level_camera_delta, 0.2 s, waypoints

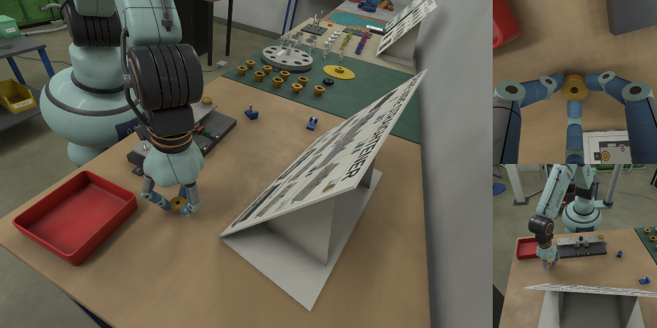R -84 397 299, -1 100 0, 95 0 31, 23, tips 0 -21 147, 17 10 146, -16 9 146. Base. Camera 423, 8 68 73, 99 -12 0

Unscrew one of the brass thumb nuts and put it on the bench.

R500507501500499500485t500510496i489492494m512494494 B500500500
